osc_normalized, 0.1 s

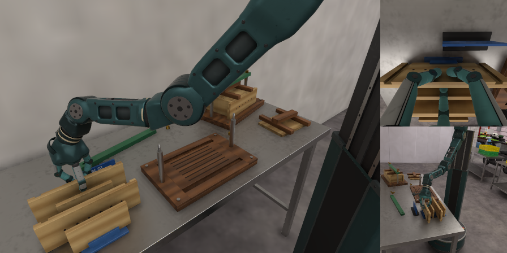R 617 -76 84, 0 0 -100, -98 -20 0, 19, tips 0 -14 153, 14 8 152, -20 12 153. Base. Camera 247 418 573, 7 -86 -51, -100 -8 -2

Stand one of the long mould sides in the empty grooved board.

[0.000, 0.000, 0.000, 0.000, 0.000, 0.000, 0.83, 0.000, 0.009, 0.001, -0.007, -0.004, 0.000, 0.000, 0.000, 0.000, 0.000, 0.000, 0.000]
